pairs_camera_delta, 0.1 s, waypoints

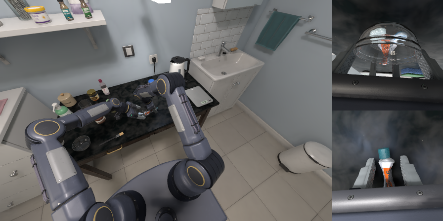R -90 -8 881, 32 48 82, 38 73 -57, 42. L -188 15 833, 59 22 77, -45 -71 55, 100. Camera 705, 0 -62 -79

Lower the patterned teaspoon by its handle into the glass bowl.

R: rotation rx=-0.4 ry=-0.1 rz=+0.1 | L: position x=+2 y=-2 z=+1 rotation rx=+0.1 ry=-0.1 rz=+0.2 grip=-3
